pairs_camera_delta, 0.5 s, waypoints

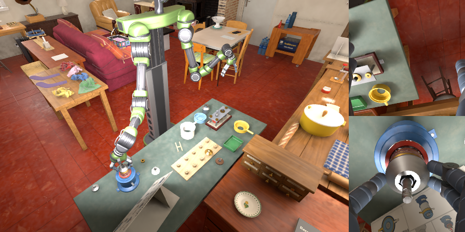R -309 309 1091, 3 73 68, 93 -26 24, 51, tips 0 -35 145, 12 34 147, -12 34 146. L 501 -393 1649, 3 75 66, 91 -29 28, 126, tips 0 75 145, 12 -74 147, -12 -74 147. Base. Camera 1875, -3 -75 -66

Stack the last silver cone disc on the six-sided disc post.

R: position x=+0 y=+3 z=+2 rotation rx=+0.1 ry=+0.2 rz=+0.2 grip=-15 thumb thumb_x=+0 thumb_y=+3 thumb_z=-1 index index_x=+0 index_y=-3 index_z=+0 middle middle_x=+0 middle_y=-4 middle_z=-1 | L: position x=+0 y=+0 z=+0 | base forward=+0 left=+0 turn_left=+0.0
